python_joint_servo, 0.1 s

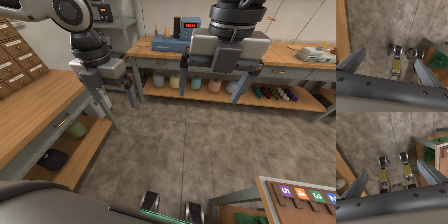R joints 109 22 -80 107 -68 100 -91, 340 -33 293, 0 0 -100, 0 -100 0, 110. L joints -29 129 39 127 119 -74 55, 333 228 229, 0 0 -100, 0 -100 0, 110. Torso joints 391. Base. Head 12 48. Camera 116 17 462, 65 14 -75, 21 -98 0
right.servo_j([1.906, 0.382, -1.396, 1.872, -1.178, 1.752, -1.587])
right.gripper.move(0.110)
left.servo_j([-0.507, 2.245, 0.689, 2.214, 2.085, -1.287, 0.960])
left.gripper.move(0.110)
torso.move(0.391)
base.move(0.000, 0.000, 0.000)
head.move(0.209, 0.844)

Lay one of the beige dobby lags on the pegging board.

right.servo_j([1.907, 0.385, -1.395, 1.874, -1.178, 1.752, -1.587])
left.servo_j([-0.509, 2.249, 0.691, 2.212, 2.086, -1.285, 0.961])
base.move(0.001, 0.000, -0.070)
